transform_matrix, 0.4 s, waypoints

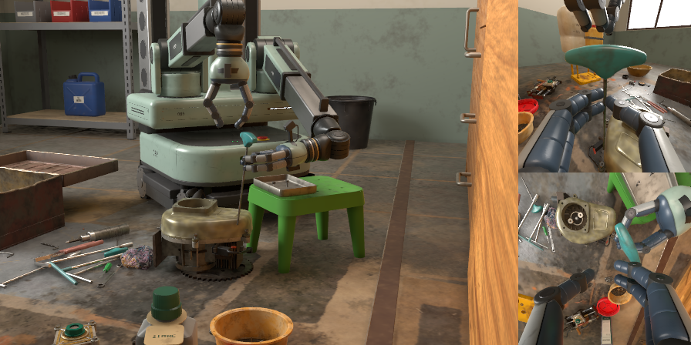R 666 -283 394, 1 -2 -100, 52 86 -1, 27, tips 0 -22 145, 12 21 147, -12 21 147. L 661 -232 291, -8 -99 -11, -100 8 0, 0, tips 0 9 145, 12 -8 146, -12 -7 147. Camera 1989 -900 585, -87 45 -21, 46 89 0
right matrix: -0.855 0.518 0.012 0.666 0.518 0.855 -0.018 -0.283 -0.020 -0.009 -1.000 0.394; gripper: 0.027; thumb: 0.000 -0.022 0.145; index: 0.012 0.021 0.147; middle: -0.012 0.021 0.147
left matrix: -0.009 -0.996 -0.084 0.661 -0.108 0.084 -0.991 -0.232 0.994 0.000 -0.108 0.291; gripper: 0.000; thumb: 0.000 0.009 0.145; index: 0.012 -0.008 0.146; middle: -0.012 -0.007 0.147

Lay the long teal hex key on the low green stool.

right matrix: -0.156 0.988 -0.019 0.670 0.986 0.154 -0.067 -0.356 -0.064 -0.029 -0.998 0.344; thumb: 0.000 -0.023 0.145; index: 0.012 0.022 0.146; middle: -0.012 0.021 0.146
left matrix: 0.020 -1.000 0.015 0.662 -0.215 -0.020 -0.976 -0.221 0.976 0.017 -0.216 0.363; thumb: 0.000 -0.002 0.140; index: 0.012 0.001 0.142; middle: -0.012 0.003 0.142
